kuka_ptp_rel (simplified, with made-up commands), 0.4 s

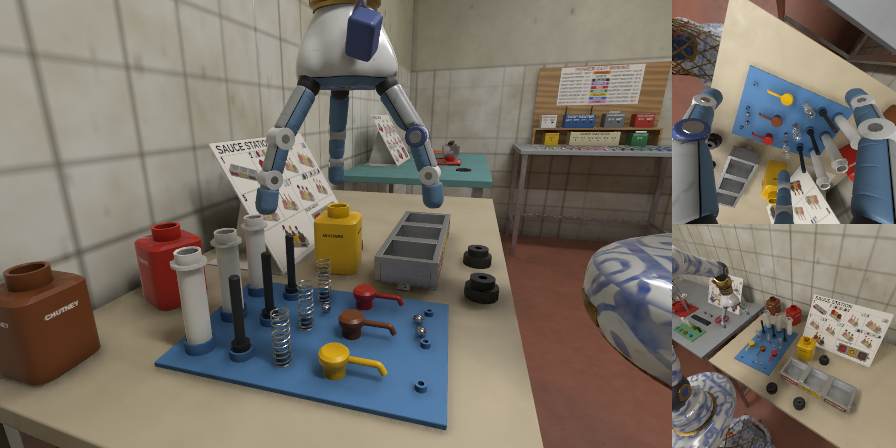R joints -29 22 -8 98 3 60 24, 483 176 249, 1 0 -100, 100 -6 1, 142, tips 0 -82 147, 71 41 147, -71 41 147. Torso joints 568. Base. Camera 371 500 314, 34 -90 -29, -94 -35 -2

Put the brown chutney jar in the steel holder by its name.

PTP_REL {A1 0.22, A2 -0.03, A3 -0.03, A4 0.04, A5 0.12, A6 -0.01, A7 -0.32}
SET_base({forward 16.0, left -6.4, turn_left -0.28})
